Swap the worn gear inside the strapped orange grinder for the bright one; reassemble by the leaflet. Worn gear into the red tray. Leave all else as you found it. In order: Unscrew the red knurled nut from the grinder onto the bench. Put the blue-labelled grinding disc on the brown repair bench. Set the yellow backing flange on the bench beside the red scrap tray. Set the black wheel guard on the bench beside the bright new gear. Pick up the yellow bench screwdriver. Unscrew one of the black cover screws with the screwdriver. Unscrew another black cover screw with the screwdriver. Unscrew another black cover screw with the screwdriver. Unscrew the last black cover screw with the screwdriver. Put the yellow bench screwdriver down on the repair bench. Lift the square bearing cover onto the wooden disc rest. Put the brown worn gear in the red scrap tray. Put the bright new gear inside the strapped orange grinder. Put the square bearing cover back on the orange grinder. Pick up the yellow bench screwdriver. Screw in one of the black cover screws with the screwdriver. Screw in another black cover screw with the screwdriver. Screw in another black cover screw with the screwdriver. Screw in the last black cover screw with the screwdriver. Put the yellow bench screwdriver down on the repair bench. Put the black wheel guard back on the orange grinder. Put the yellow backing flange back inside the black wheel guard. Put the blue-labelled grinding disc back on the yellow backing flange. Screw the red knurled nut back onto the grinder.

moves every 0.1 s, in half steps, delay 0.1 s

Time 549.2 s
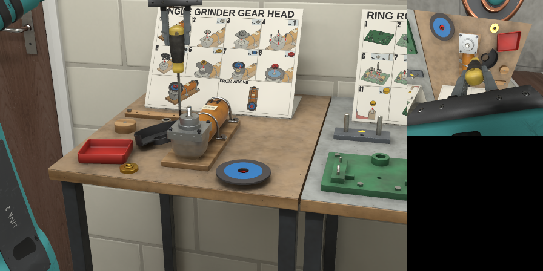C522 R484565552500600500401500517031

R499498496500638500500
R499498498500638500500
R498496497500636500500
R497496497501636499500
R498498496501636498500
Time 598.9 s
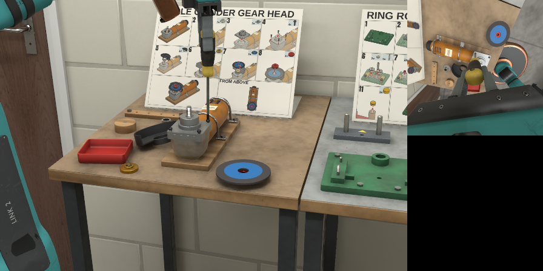C522 R500566548500600500521500402031

R510456508500516502500
R533452527501548506500
R557468545500578510500
R576490560503600514500
R582502568504608514500
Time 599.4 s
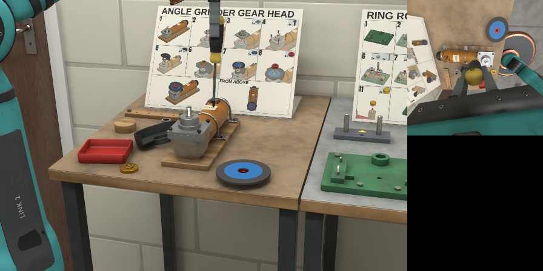C522 R508560555495600501481500402031

R582508568507610513500
R581514568509610512500
R583522568510612510500
R583528569514612507500
R586536569515612505500
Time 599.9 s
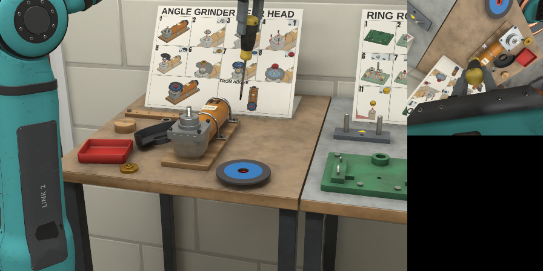C522 R527564570491599513414499449031

R585542569515608502500
R576558559513596501500
R561574549513580498500
R538586530508550496500
R517588513506524498500
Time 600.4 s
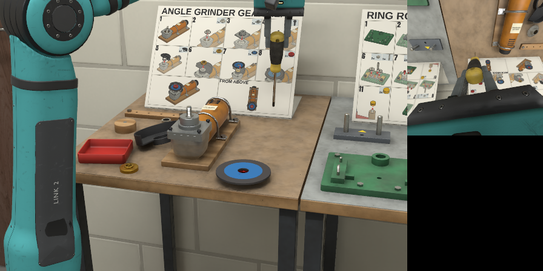C522 R543578583502597524401499514031

R502572502
R498550498
R497526496500500498500
hold
hold
